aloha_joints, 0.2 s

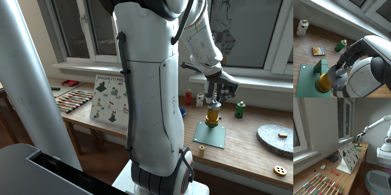R joints 5 -11 133 -42 28 42, 541 -78 1010, 5 -2 -100, 89 -45 5, 49, tips 21 32 176, 33 104 178, 9 101 177, -14 61 80, -31 59 72. Torso joints 503. Base. Camera -169 -95 1397, 78 42 -46, 44 -90 -7
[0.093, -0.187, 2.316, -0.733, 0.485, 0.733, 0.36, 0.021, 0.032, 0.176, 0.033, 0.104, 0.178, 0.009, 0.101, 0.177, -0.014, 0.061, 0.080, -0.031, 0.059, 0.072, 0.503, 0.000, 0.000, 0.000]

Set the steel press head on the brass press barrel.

[0.010, -0.159, 2.287, -0.972, 0.670, 1.069, 0.25, 0.023, 0.051, 0.172, 0.032, 0.093, 0.176, 0.009, 0.095, 0.176, -0.014, 0.061, 0.079, -0.030, 0.059, 0.073, 0.503, 0.000, 0.000, 0.000]
